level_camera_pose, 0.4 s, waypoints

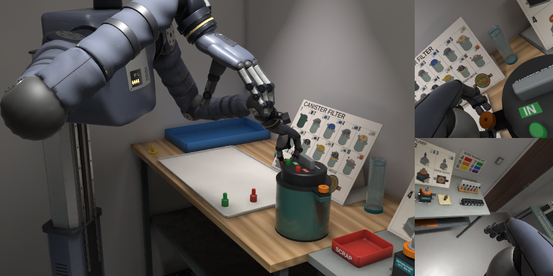R 48 217 864, 0 100 0, 95 0 -31, 96, tips 15 -12 123, 21 106 124, 4 106 125, -13 107 122, -28 104 102. L 246 542 1446, 0 100 -1, -86 0 -52, 28, tips 15 -25 124, 24 -68 125, 7 -68 125, -10 -40 66, -21 -39 59. Base. Camera 1578, 0 31 95, 100 1 0
R512554466500600500595500469096t500500500i500500500m500500500r500500500l500500500 L561635611500600499414500448028t500500500i500500500m500500500r500500500l500500500 B500500500

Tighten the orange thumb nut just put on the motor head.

L561635611500600500435500424008t500494499i500507500m500505500l501500501
